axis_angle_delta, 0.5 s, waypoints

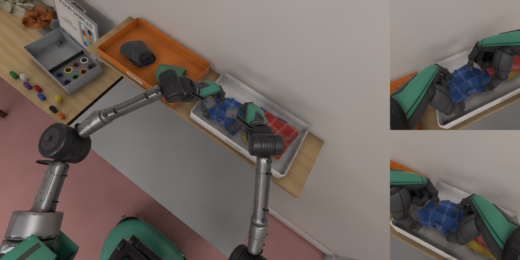R 687 31 385, 6 39 -92, 99 6 10, 36, tips 15 12 124, 15 82 125, 6 44 74, -10 40 66, -22 39 60. L 677 102 381, 5 -39 -92, -100 5 -8, 36, tips 15 -11 124, 15 -82 125, 7 -43 74, -10 -40 66, -21 -39 59. Base. Camera 322 15 978, 38 15 -91, 58 -81 11

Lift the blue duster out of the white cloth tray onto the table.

right position: 0.0 0.0 -2.3; rotation: 0.16 0.95 -0.26 2.1; gripper: 3.6; thumb: 0.0 0.0 0.0; middle: 0.0 0.0 0.0; ring: 0.0 0.0 0.0; little: 0.0 0.0 0.0
left position: 0.1 -0.1 -2.3; rotation: -0.01 1.00 0.01 1.8; gripper: 3.6; thumb: 0.0 0.0 0.0; index: 0.0 0.0 0.0; middle: 0.0 0.0 0.0; ring: 0.0 0.0 0.0; little: -0.1 0.0 0.0
base: 0.0 0.0 0.0
